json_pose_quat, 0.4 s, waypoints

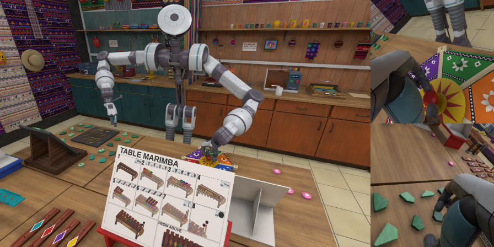R 421 -349 915, 1 0 -100, 74 67 0, 31, tips 24 22 136, 24 94 137, 9 54 93. L 485 409 838, 0 1 -100, 50 87 1, 15, tips 24 -33 133, 26 -81 136, 8 -56 79. Base. Camera 1439 609 1536, -85 -32 -43, -35 94 1
{"right": {"position": [0.421, -0.349, 0.915], "rotation": [0.004, 0.404, 0.915, 0.000], "gripper": 0.031, "thumb": [0.024, 0.022, 0.136], "index": [0.024, 0.094, 0.137], "middle": [0.009, 0.054, 0.093]}, "left": {"position": [0.485, 0.409, 0.838], "rotation": [0.002, -0.259, -0.966, -0.005], "gripper": 0.015, "thumb": [0.024, -0.033, 0.133], "index": [0.026, -0.081, 0.136], "middle": [0.008, -0.056, 0.079]}, "base": [0.000, 0.000, 0.000]}

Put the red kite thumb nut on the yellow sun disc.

{"right": {"position": [0.422, -0.349, 0.916], "index": [0.024, 0.093, 0.137], "middle": [0.009, 0.055, 0.093]}, "left": {"position": [0.485, 0.409, 0.849], "rotation": [0.002, -0.254, -0.967, -0.005], "gripper": 0.021, "thumb": [0.024, -0.028, 0.133], "index": [0.026, -0.086, 0.135], "middle": [0.008, -0.056, 0.078]}}
